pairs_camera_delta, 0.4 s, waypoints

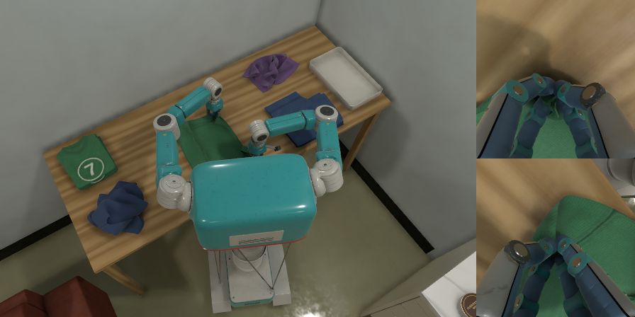R 82 -11 1709, 0 47 88, -85 46 -24, 0, tips 0 -7 124, 7 0 128, 0 7 128, -8 0 126. L -109 -220 1860, 1 42 91, 85 -48 21, 1, tips 0 5 123, 9 0 123, 0 -10 121, -9 0 124. Base. Camera 2351, 0 -47 -88

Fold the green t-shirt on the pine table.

R: position x=-3 y=-6 z=-17 rotation rx=-1.0 ry=-0.3 rz=+0.2 grip=-1 thumb thumb_x=+0 thumb_y=+34 thumb_z=-32 index index_x=-53 index_y=+0 index_z=-59 middle middle_x=+0 middle_y=-54 middle_z=-59 ring ring_x=+44 ring_y=+0 ring_z=-53 | L: position x=-3 y=-1 z=-4 rotation rx=+0.5 ry=+0.6 rz=-0.4 grip=-1 thumb thumb_x=+0 thumb_y=-33 thumb_z=-30 index index_x=-40 index_y=+0 index_z=-45 middle middle_x=+0 middle_y=+38 middle_z=-39 ring ring_x=+43 ring_y=+0 ring_z=-48 | base forward=+0 left=+0 turn_left=+0.0
